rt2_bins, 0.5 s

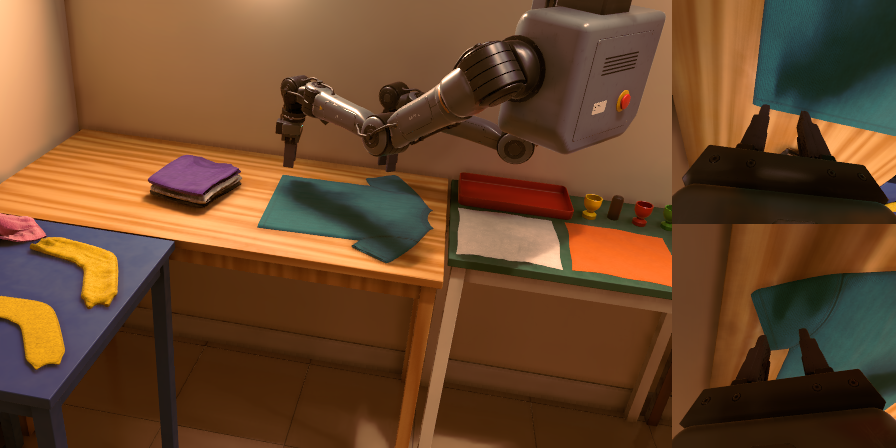R 526 -11 866, -1 0 -100, -95 30 1, 42. L 673 236 879, 4 3 -100, -71 70 0, 40. Base. Camera -715 1319 1628, 65 -60 -47, -65 -76 7

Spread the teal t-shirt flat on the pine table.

0 136 119 108 128 128 130 141 140 109 104 131 126 119 147 128 128 128
